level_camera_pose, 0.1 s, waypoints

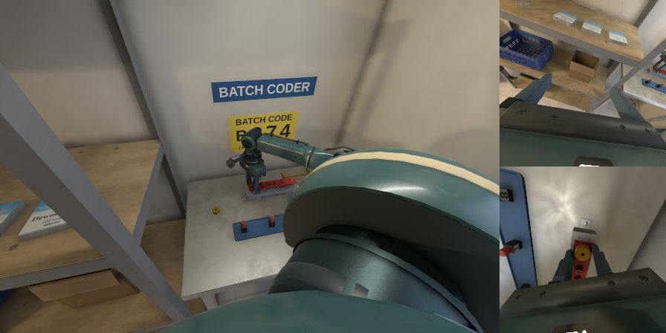R 10 522 532, 1 100 0, -58 1 82, 34. L -436 244 -200, -30 49 81, 93 -2 36, 110. Base. Head -49 39. Camera 595, 0 63 78, 100 0 0
R503631383501600500442501582034 L391561200470549581593498536110 B500500500 E500500

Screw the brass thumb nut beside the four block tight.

R503630383501600500443501582026 E504500
